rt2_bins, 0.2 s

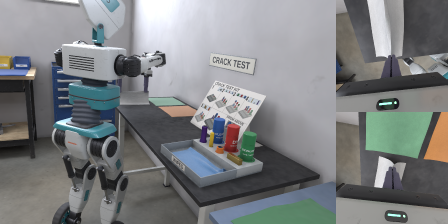R 580 -48 92, 0 0 -100, -66 -75 1, 2. L 428 91 93, 0 0 -100, -66 -75 0, 2. Base. Camera -1121 -950 489, 89 37 -28, 40 -91 8

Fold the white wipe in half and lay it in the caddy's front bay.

0 128 127 148 128 128 128 252 128 127 148 128 128 128 253 128 128 128
